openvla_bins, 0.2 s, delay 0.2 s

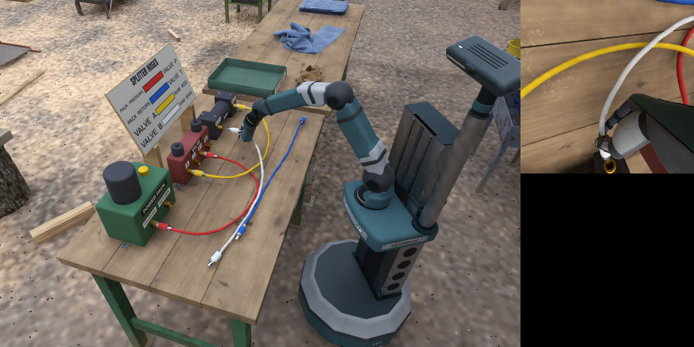R -88 -194 1675, -43 -19 88, -14 98 14, 2, tips 15 34 124, 16 57 126, 7 45 63. Base. Camera 1872, 0 -73 -68

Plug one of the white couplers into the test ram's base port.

119 127 130 125 130 131 0 128 128 128 128 128 128 128 128 128 128 128 128
